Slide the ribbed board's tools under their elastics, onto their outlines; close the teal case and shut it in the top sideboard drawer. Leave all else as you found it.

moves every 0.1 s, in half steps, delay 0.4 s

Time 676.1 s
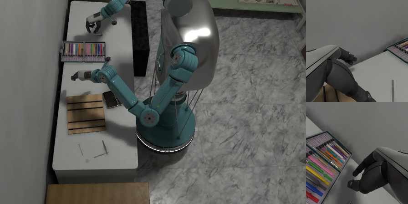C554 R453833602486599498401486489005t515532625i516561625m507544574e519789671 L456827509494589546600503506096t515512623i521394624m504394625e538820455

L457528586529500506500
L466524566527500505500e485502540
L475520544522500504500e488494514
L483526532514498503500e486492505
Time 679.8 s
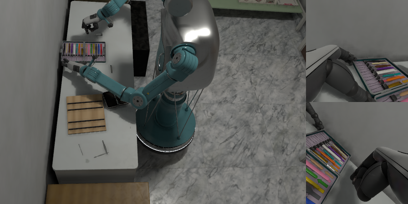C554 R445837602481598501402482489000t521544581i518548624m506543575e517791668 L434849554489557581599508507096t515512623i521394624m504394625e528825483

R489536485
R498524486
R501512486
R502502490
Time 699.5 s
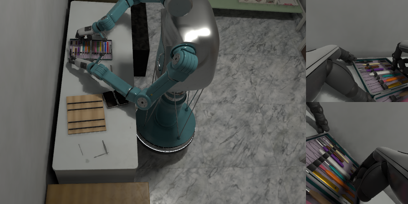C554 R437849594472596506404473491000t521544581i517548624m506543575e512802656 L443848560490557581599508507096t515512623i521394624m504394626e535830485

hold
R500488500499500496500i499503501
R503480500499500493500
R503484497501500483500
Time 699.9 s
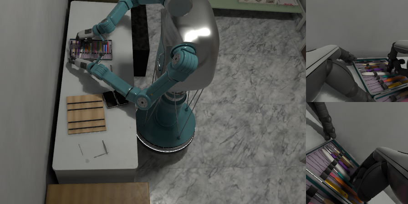C554 R438849588472596507404473491000t521544580i518546624m506543575e510804652 L443848560490557581599508507096t515512623i521394624m504394626e535830485

R503492494503500473500i500501500
R503496492503500468500e471476480
R505498493503500465500e471476477
R506500492503500465500e473480473
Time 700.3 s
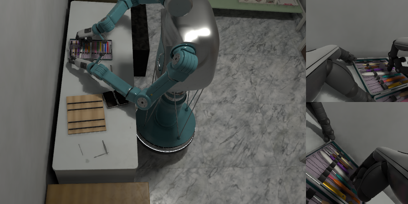C554 R439847588475597506404475491000t521544580i517547624m506543575e510803652 L443848560490557581599508507096t515512623i521394624m504394626e535830485

R506500492503500468500i500502501
R503500494502500476500
R503502494502500485500
R501508499500500492500
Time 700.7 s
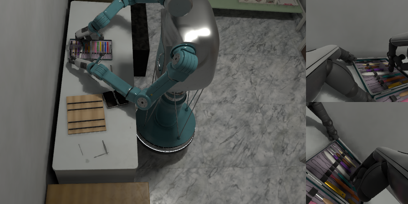C554 R440846587497600508400498491000t521544580i518545624m506543575e504798648 L443848560490557581599508507096t515512623i521394624m504394626e535830485

R501514499
R497512500
R494506500i499501500
R494506500
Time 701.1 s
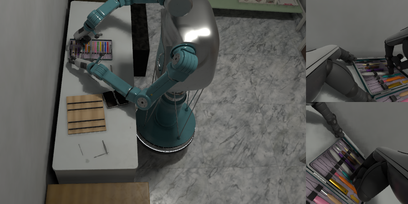C554 R442847585514598510402515491000t521544581i518547624m506543575e500796644 L443848560490557581599508507096t515512623i521394624m504394626e535830485

R494504500
R493504501i499503501
R493502501500500503500
R497492503500500508500i499504501
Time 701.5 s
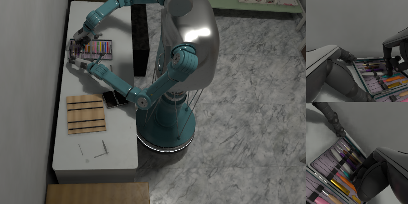C554 R442848585517598510402518491000t521544580i518545624m506543575e500797643 L443848560490557581599508507096t515512623i521394624m504394626e535830485

R500484506499500517500
R499486511497500527500
R501494516498500534500i500502501
R501500518498500537500
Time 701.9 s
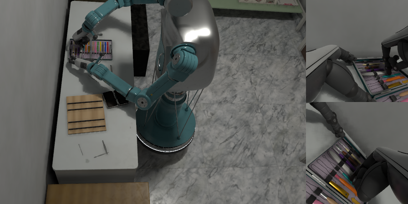C554 R440849585516598510402517491000t521544580i518545624m506543575e500797642 L443848560490557581599508507096t515512623i521394624m504394626e535830485

R499500517496500537500
R499500517497500532500
R499500514497500527500e522508524
R498500507498500515500
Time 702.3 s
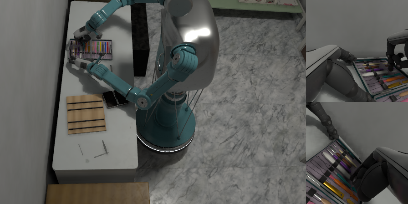C554 R439846587498600509400499490000t521544580i518546624m506543575e504798648 L443848560490557581599508507096t515512623i521394624m504394626e535830485

hold
hold
hold
R511494509
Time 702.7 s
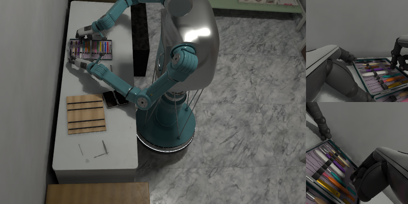C554 R438846591474596506404475491000t521544581i518548625m506543575e510801655 L443848560490557581599508507096t515512623i521394624m504394626e535830485

R520490516
R519502515
R511516509
R504524502
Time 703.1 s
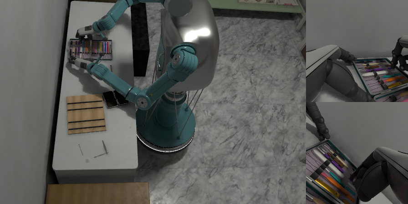C554 R438846591472596506404473491000t521544581i518548625m506543575e510801655 L443848560490557581599508507096t515512623i521394624m504394626e535830485

R503522494
R502514482
R501504469
R502500466
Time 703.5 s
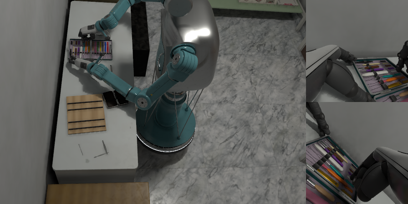C554 R442847594472596506404473491000t521544581i518548625m506543575e513801658 L443848560490557581599508507096t515512623i521394624m504394626e535830485

R501500469
R501500472
R501500475
R501500486
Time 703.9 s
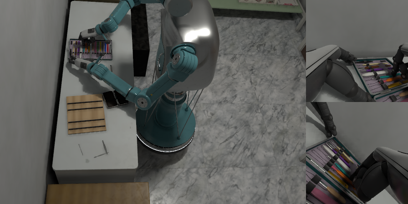C554 R442849589472596506404473491000t521544581i518548625m506543575e512804655 L443848560490557581599508507096t515512623i521394624m504394626e535830485

R500500494
hold
hold
R501488501500500497500i499500500e493488504
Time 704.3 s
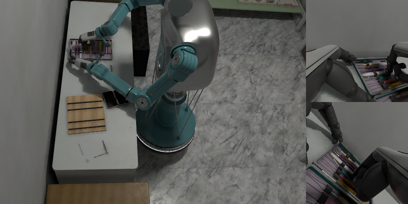C554 R442849584472596506404473491000t521544581i518548625m506543575e510806650 L443848560490557581599508507096t515512623i521394624m504394626e535830485

R503478503502500493500e490480504
R503484503502500482500e485480498
R503494500503500473500e481482491
R503498497503500468500
R504498499503500468500
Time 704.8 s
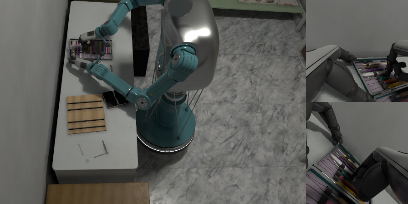C554 R443848583474596506404474491000t521544581i517548625m506543575e509805650 L443848560490557581599508507096t515512623i521394624m504394626e535830485

R504500499503500468500
R503500500503500468500
R503500500501500475500
R504502499501500483500
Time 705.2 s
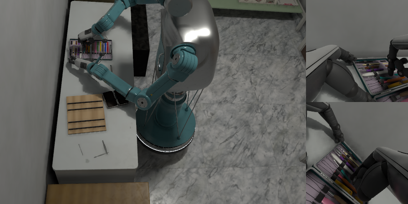C554 R444846583493599508401494491000t521544581i517548625m506543575e506801648 L443848560490557581599508507096t515512623i521394624m504394626e535830485

R501508499500500492500
R500514500
R499512501
R497508500i500501500
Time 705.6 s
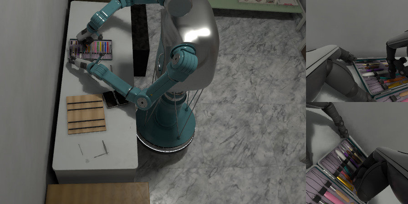C554 R446847583514599510402515491000t521544581i517548625m506543575e502798644 L443848560490557581599508507096t515512623i521394624m504394626e535830485

R494508500
R494506500
R494506500i499504502
R493504498i499505502
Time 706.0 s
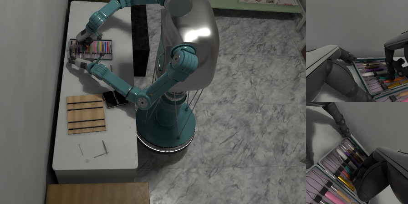C554 R446848583516598510402517490000t521544581i517546624m506543575e501798643 L443848560490557581599508507096t515512623i521394624m504394626e535830485

R492504500
R493502501
R497490503500500508500i500499500
R503482506499500517500i500499500
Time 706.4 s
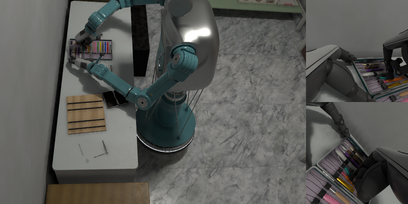C554 R444848583516598510402517491000t521544581i518544623m506543575e501798642 L443848560490557581599508507096t515512623i521394624m504394626e535830485

R502488511497500527500
R501496516497500535500e525506539
R501500518498500537500
R501500518497500535500
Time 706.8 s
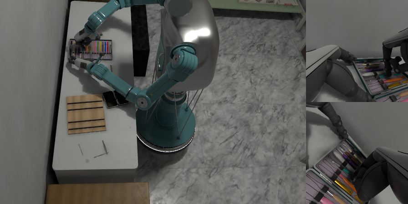C554 R443847583512599510401513490000t521544581i517549625m506543575e501798643 L443848560490557581599508507096t515512623i521394624m504394626e535830485

R501500516497500532500
R501500513497500527500
R501500507498500515500
hold
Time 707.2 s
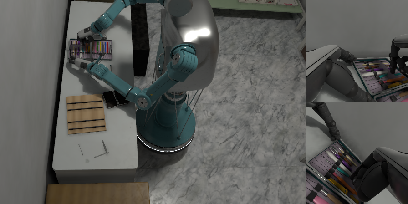C554 R442846587488599508401488490000t521544581i517548625m506543575e506800650 L443848560490557581599508507096t515512623i521394624m504394626e535830485

hold
R493504498
R487508498
R490514495
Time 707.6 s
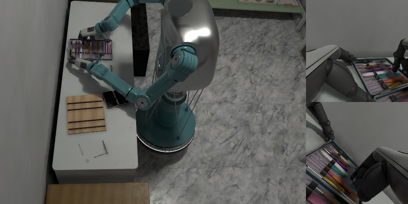C554 R442846589472596506404473491000t521544581i517548625m506543575e511803655 L443848560490557581599508507096t515512623i521394624m504394626e535830485

R498518491
R503514486
R507506480
R508504476
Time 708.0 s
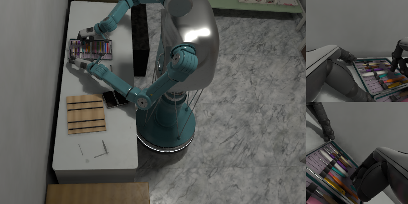C554 R440847589472596506404473491000t521544581i517548625m506543575e511803654 L443848560490557581599508507096t515512623i521394624m504394626e535830485

R505500476 Lm501500500
R505500482
Lt502500500
hold
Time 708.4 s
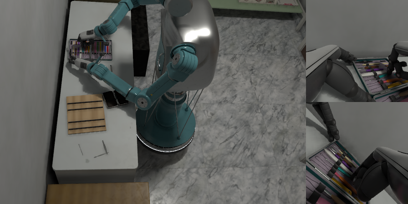C554 R441849586472596507404473491000t521544581i517548625m506543575e510805652 L443848559490557581599508507096t515512623i521394624m503393625e535830485

R499500499
Ri500499500 Lm501501500
R500500500
R500496500
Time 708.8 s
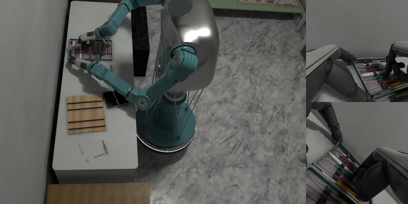C554 R442849583472596506404473491000t521544581i517548625m506543575e510806650 L443848559490557581599508507096t515512623i521394624m504393625e535830485

R497486500500500494500
R494480500502502487500 Lt501499500
R492488497502502479500e475476485
R490496492503500470500
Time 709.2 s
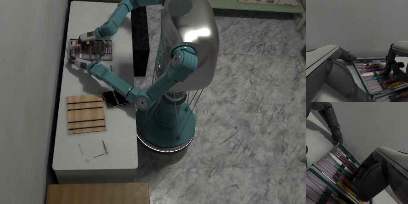C554 R442849583472596506404473491000t521544581i517548624m506543575e510806650 L443848560490557581599508507096t515513623i521394624m504393625e535830485

R489498491503500468500 Lm499500500
R489500491502500466500 Lt501499500
R489500491502500466500
R490500492503500470500 Lt501498500
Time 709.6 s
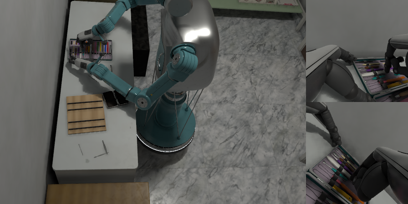C554 R441846582484598507402484491000t521544581i517547624m506543575e507803648 L443848560490557581599508507096t515512623i521394624m505394625e535830485

R493500493502500479500 Lt501497501
R496506496501500489500 Lt502496501
R499512499
R500514500
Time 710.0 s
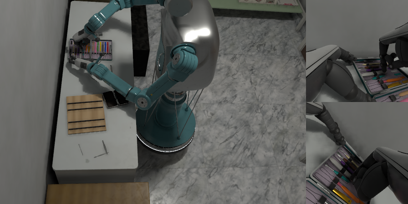C554 R440846581509599509401509491000t521544581i517547624m506543575e501799641 L443848560490557581599508507096t515511623i521394624m504394625e535830485

R504510499
R507510499 Lt500498500
R510510499
R510506502500500500500
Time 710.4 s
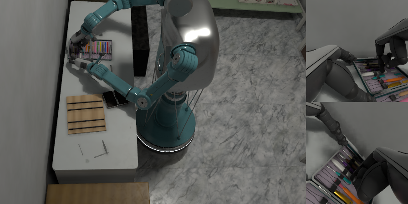C554 R439848580516598510402517491000t521544581i517546624m506543575e498798637 L443848560490557581599508506096t516509623i521394624m504394625e535830485

R510496505500500508500i500502501
R505484509499500520500
R505488514499500528500 Lt499499501
R508496517497500535500
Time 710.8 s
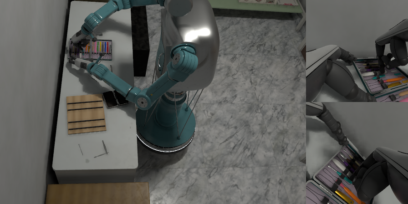C554 R440848580515598510402516491000t521544581i518546624m506543575e499798637 L443848560490557581599508506096t517508623i521394624m504394625e535830485

R509498519497500538500e531512545
R511500517497500535500 Lt499499500
R509502516497500530500
R508500512498500524500
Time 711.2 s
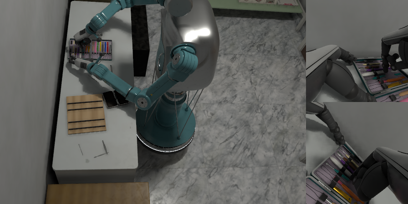C554 R441846582499600509400500491000t521544581i518548625m506543575e502799643 L443848560490557581599508506096t516508623i521394624m504394625e535830485

R504500507
hold
hold
Lt499500500
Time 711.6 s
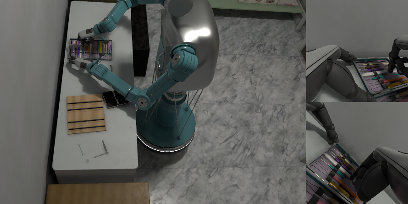C554 R442846586475597506403476492000t521544581i518548624m506543575e508802651 L443848560490557581599508506096t516507624i521394624m504394625e535830485

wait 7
R497504497
R495508494
R495514494501502501500 Lt498500499
R499518493
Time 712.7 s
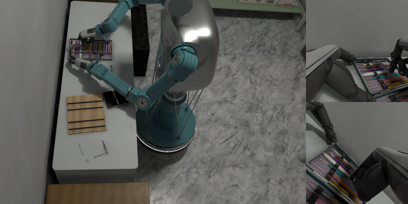C554 R442846586472596506404473492000t521544581i518548624m506543575e510803653 L443848560490557581599508506096t516507624i521394624m504394625e535830485

R503514489500500500500
R506510486 Lt499501500
R505510490 Lt501504501
Lt501505501
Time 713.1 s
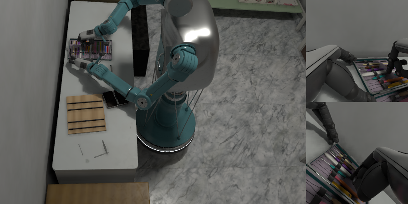C554 R441848585472596507404472492000t521544581i518548624m506543575e510804651 L443848560490557581599508506096t516507623i521394624m504394625e535830485

Ri500499500
hold
R501508499
R499502499502500487500
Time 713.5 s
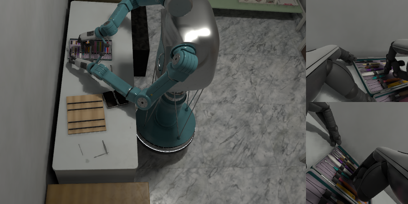C554 R442848583471595506404471493000t521544581i517549625m506543575e509805649 L443848560490557581599508507096t514510623i521394624m504394625e535830485

R494496497502500476500i500498499
R490496495501500469500
R488498492503500465500
R488498492503500462500e465470467
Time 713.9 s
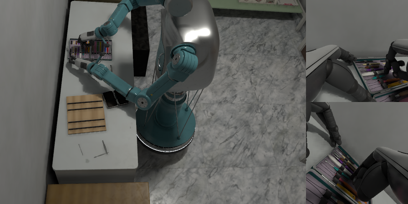C554 R442848583472596507404473492000t521544581i517549625m506543575e509805649 L443848560490557581599508507096t515512623i521394624m504394625e535830485

R489498491503500462500i500501501
R490498492501500469500
R495502494500500479500i500502501
R497510497501500489500i500501501
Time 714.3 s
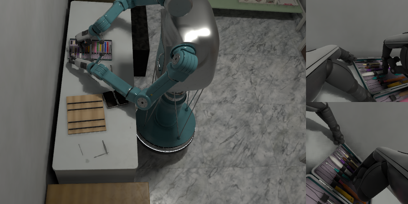C554 R440848582496600509400496492000t521544581i517547624m506543575e504802645 L443848560490557581599508507096t515512623i521394624m504394625e535830485

R497516500i500501500
R500514500
R506508500i499506502
Ri498507503
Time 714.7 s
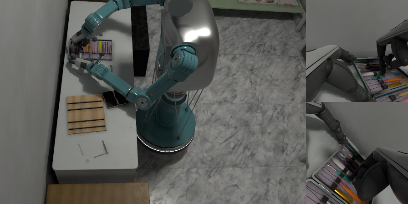C554 R440848580516598510402517492000t521544581i518546624m506543575e499798638 L443848560490557581599508507096t515512623i521394624m504394625e535830485

R507506502i498507503
R508498503500500508500
R507492507499500517500
R505492514499500525500i499504501
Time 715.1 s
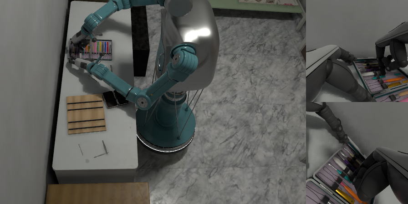C554 R440849580517598510402517492000t521544581i518544623m506543575e499798637 L443848560490557581599508507096t515512623i521394624m504394625e535830485

R508494517498500534500
R512498519497500538500i500499500
R512500519496500537500
R509500516497500532500
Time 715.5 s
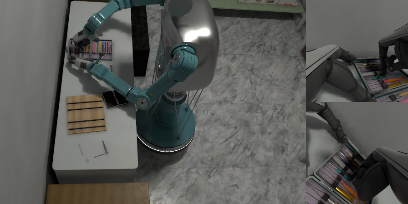C554 R441847581508599510401509492000t521544581i517549625m506543575e500799640 L443848560490557581599508507096t515512623i521394624m504394625e535830485

R508500512499500528500
R504502507
R501502504i500499500
R500500500500500500500
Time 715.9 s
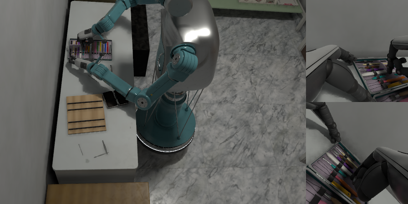C554 R442847585482598507402482492000t521544581i517548625m506543575e507802649 L443848560490557581599508507096t515512623i521394624m504394625e535830485

hold
R501500501
R500500508
R501498518e504488516
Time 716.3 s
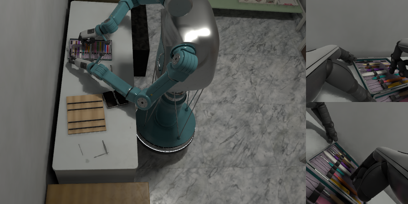C554 R442847587472596507404473492000t521544581i517548625m506543575e510804652 L443848560490557581599508507096t515512623i521394624m504394625e535830485

R508498544e518480538
R516500564e533480554
R515510546e528490537
R507518510e510504508
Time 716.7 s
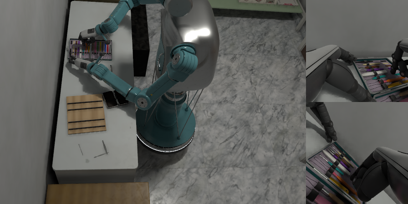C554 R442847588472596507404473492000t521544581i517547624m506543575e511804653 L443848560490557581599508507096t515512623i521394624m504394625e535830485

R502514482e494512487
R501506469e488514478
R502500466e487510477
R503500470
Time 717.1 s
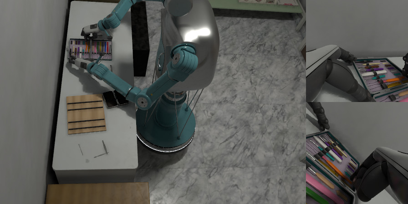C554 R445848597472596506404473492000t521544581i517547624m506543575e516801661 L443848560490557581599508507096t515512623i521394624m504394625e535830485

R501500472
R503500473
R502500485
Ri500501500
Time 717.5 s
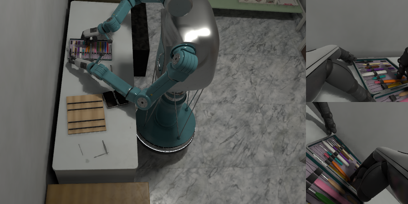C554 R445849591472596506404473492000t521544581i517547624m506543575e514803657 L443848560490557581599508507096t515512623i521394624m504394625e535830485

hold
R501500499
Ri500502501
R501490501500500497500
